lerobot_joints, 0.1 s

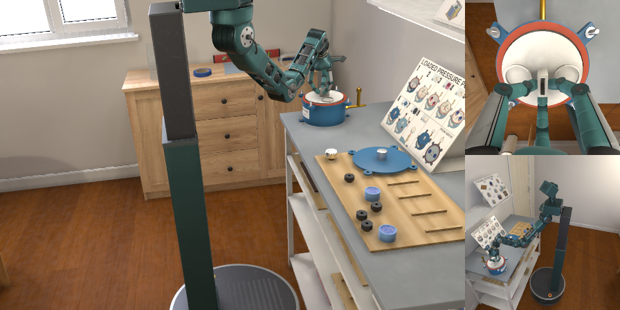R joints -42 39 89 10 -88 166, 473 373 129, 2 0 -100, -52 -85 -1, 15, tips 0 -16 151, 14 8 152, -13 7 151. Torso joints 696. Base. Camera -83 -1428 782, 8 89 -45, 99 -13 -8
{"j1.pos": -41.7, "j2.pos": 38.9, "j3.pos": 88.7, "j4.pos": 10.3, "j5.pos": -88.2, "j6.pos": 165.9, "grip.pos": 10, "thumb_x.pos": 0.0, "thumb_y.pos": -15.8, "thumb_z.pos": 151.4, "index_x.pos": 14.2, "index_y.pos": 8.2, "index_z.pos": 151.7, "middle_x.pos": -13.0, "middle_y.pos": 7.5, "middle_z.pos": 151.4, "t1.pos": 696.4, "forward.pos": 0.0, "left.pos": 0.0, "turn_left.pos": 0.0}

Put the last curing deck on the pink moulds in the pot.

{"j1.pos": -41.7, "j2.pos": 38.2, "j3.pos": 88.3, "j4.pos": 10.3, "j5.pos": -87.0, "j6.pos": 165.7, "grip.pos": 0, "thumb_x.pos": 0.0, "thumb_y.pos": -6.8, "thumb_z.pos": 146.7, "index_x.pos": 2.7, "index_y.pos": 0.7, "index_z.pos": 145.2, "middle_x.pos": -3.1, "middle_y.pos": 0.6, "middle_z.pos": 145.6, "t1.pos": 696.5, "forward.pos": 0.0, "left.pos": 0.0, "turn_left.pos": 0.0}
